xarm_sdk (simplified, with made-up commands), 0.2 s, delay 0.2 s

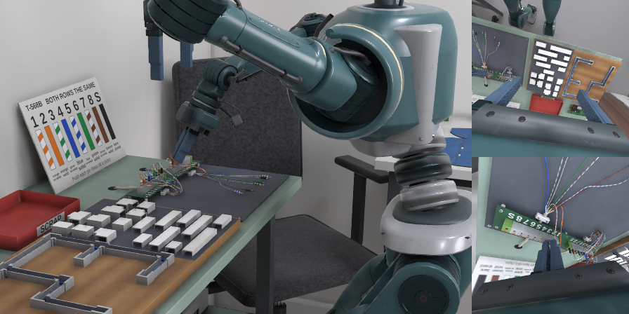R 496 -132 852, 35 35 -87, -72 70 0, 4. L 353 200 1126, 0 0 -100, 0 100 0, 110. Base. Camera -212 1418 1376, 33 -90 -29, -94 -35 1
right.set_servo_cartesian([496.1, -131.6, 852.0, -179.8, 29.6, -134.1])
right.set_gripper_position(28)
left.set_servo_cartesian([353.1, 199.9, 1125.9, -180.0, 0.0, -179.9])
left.set_gripper_position(850)
base.move(0.0, 0.0, 0.0)

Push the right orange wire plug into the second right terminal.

right.set_servo_cartesian([496.3, -131.4, 844.7, -179.9, 29.4, -134.1])
right.set_gripper_position(0)
left.set_servo_cartesian([353.8, 199.8, 1125.7, -180.0, 0.0, -179.9])
base.move(-0.2, 0.0, 0.0)
